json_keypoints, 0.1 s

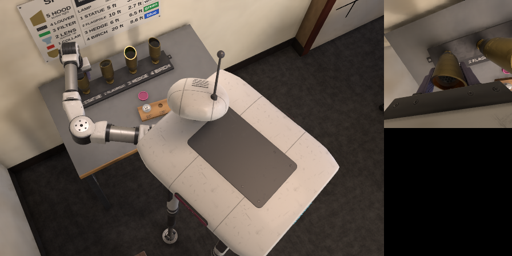R 810 55 131, 0 0 -100, -37 -93 0, 57. Base. Camera -163 439 1719, 25 -32 -91, -72 -69 5
{"arm": {"points": [810.8, 54.7, 250.9, 824.6, 90.7, 130.8, 795.9, 18.9, 130.9]}, "base": [0.0, 0.0, 0.000]}

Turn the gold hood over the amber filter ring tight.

{"arm": {"points": [811.3, 53.9, 251.9, 827.1, 94.9, 131.8, 794.2, 13.0, 131.9]}, "base": [0.1, -0.1, 0.000]}
